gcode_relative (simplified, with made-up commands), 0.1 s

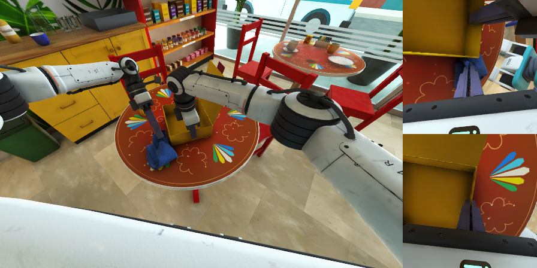R 494 105 794, 5 -9 -99, -88 -47 -1, 3. L 450 236 821, -42 -41 -81, -58 -57 58, 4. Base. Head 9 52. Camera 145 12 1253, 61 10 -78, 16 -99 0

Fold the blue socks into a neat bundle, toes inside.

T1 G91 G1 X0.0 Y0.0 Z0.0 A0.0 B0.0 C0.0 S4.1
T2 G91 G1 X0.0 Y0.0 Z0.0 A0.0 B0.0 C0.0 S0.0
